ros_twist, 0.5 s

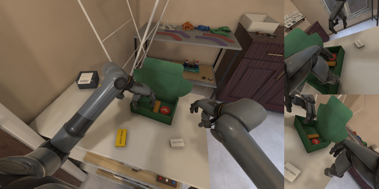R 508 -113 923, 9 4 -100, 91 41 10, 52, tips 17 13 124, 27 81 125, 6 81 124, -13 40 67. L 506 131 924, -3 -7 -100, -56 83 -5, 62, tips 17 -8 123, 27 -86 125, 6 -86 125, -13 -41 67. Base. Head 17 45. Camera 129 24 1384, 68 21 -70, 29 -96 0

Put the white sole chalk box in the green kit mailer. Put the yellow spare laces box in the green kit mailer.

right_twist: {linear: {x: -0.107, y: 0.036, z: -0.069}, angular: {x: -0.03, y: 0.05, z: -0.08}}
right_gripper: {position: 0.052}
right_thumb: {thumb_x: 0.000, thumb_y: 0.000, thumb_z: 0.000}
right_index: {index_x: 0.000, index_y: 0.000, index_z: 0.000}
right_middle: {middle_x: 0.000, middle_y: 0.000, middle_z: 0.000}
right_ring: {ring_x: 0.000, ring_y: 0.000, ring_z: 0.000}
left_twist: {linear: {x: -0.145, y: 0.117, z: -0.062}, angular: {x: -0.05, y: 0.05, z: -0.45}}
left_gripper: {position: 0.062}
left_thumb: {thumb_x: 0.000, thumb_y: 0.000, thumb_z: 0.000}
left_index: {index_x: 0.000, index_y: 0.000, index_z: 0.000}
left_middle: {middle_x: 0.000, middle_y: 0.000, middle_z: 0.000}
left_ring: {ring_x: 0.000, ring_y: 0.000, ring_z: 0.000}
cmd_vel: {linear: {x: 0.000, y: 0.000}, angular: {z: 0.000}}
head: {pan: 0.00, tilt: 0.00}
